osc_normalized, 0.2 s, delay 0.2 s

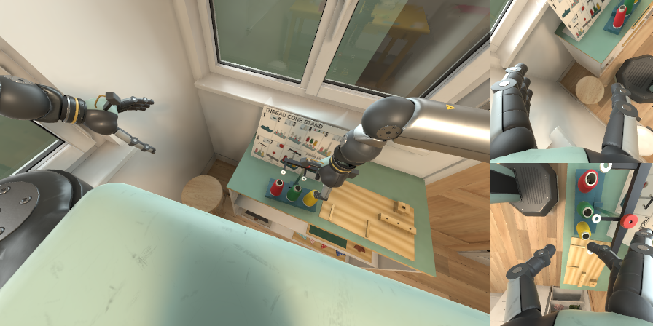R 404 -145 316, 0 1 -100, 100 9 1, 50, tips 0 -35 145, 23 98 134, 0 33 147, -23 96 134. L 354 422 463, 56 -36 -75, -80 -49 -36, 126, tips 0 76 145, 23 -74 147, 0 -74 147, -23 -74 147. Base. Camera 117 23 839, 48 16 -86, 32 -95 0

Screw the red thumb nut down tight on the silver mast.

done
